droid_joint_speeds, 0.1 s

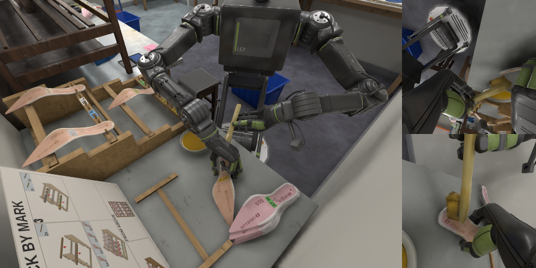R joints 74 27 -79 80 86 -48 -54, 589 -28 823, 43 1 -90, -4 100 -1, 31, tips 16 23 124, 21 66 125, 4 72 125, -10 40 66, -22 39 60. L joints 66 34 -63 96 -71 76 -13, 446 -14 905, 7 -97 -23, 52 -16 84, 3, tips 12 -39 123, 21 -56 127, 4 -58 126, -12 -57 121, -28 -65 110. Torso joints 330. Base. Camera 928 -16 1387, -65 -16 -75, -23 97 -1

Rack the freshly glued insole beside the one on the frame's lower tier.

[0.00, -0.01, 0.00, -0.02, 0.01, 0.00, -0.01, 0.65, 0.007, 0.016, 0.001, 0.000, 0.000, 0.000, 0.000, 0.000, 0.000, 0.000, 0.000, 0.000, 0.000, 0.000, 0.000, -0.02, 0.02, 0.00, 0.05, -0.01, -0.01, 0.03, 1.00, 0.000, 0.000, 0.000, 0.000, 0.000, 0.000, 0.000, 0.000, 0.000, 0.000, 0.000, 0.000, 0.000, 0.000, 0.000, 0.000, 0.000, 0.000, 0.00]
